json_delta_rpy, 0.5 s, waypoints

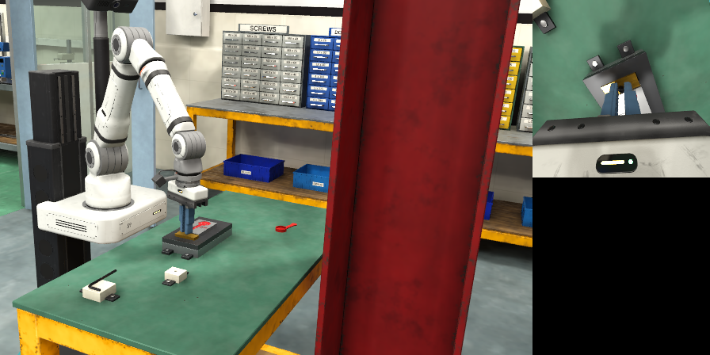R 486 -202 62, -2 -1 -100, -94 33 1, 9. Base. Camera 1186 -1329 573, -38 89 -27, 91 40 5

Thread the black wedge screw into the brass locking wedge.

{"arm": {"position": {"x": 2.2, "y": 0.7, "z": -0.2}, "rotation": {"roll": 0.0, "pitch": -0.9, "yaw": -65.6}, "grip": 0.00}, "base": {"forward": 0.1, "left": 0.0, "turn_left": 0.0}}
